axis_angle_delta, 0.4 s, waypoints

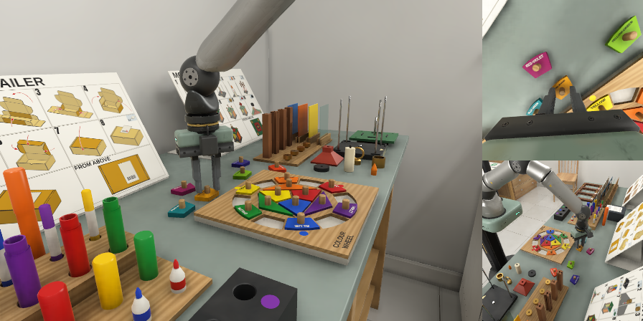R 659 20 808, 0 0 -100, -62 -79 0, 28. Base. Camera 284 486 1040, 50 -81 -29, -85 -52 -3

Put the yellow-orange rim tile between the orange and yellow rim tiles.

position: 0.0 0.0 -0.3; gripper: 0.0
base: 0.0 0.0 0.0
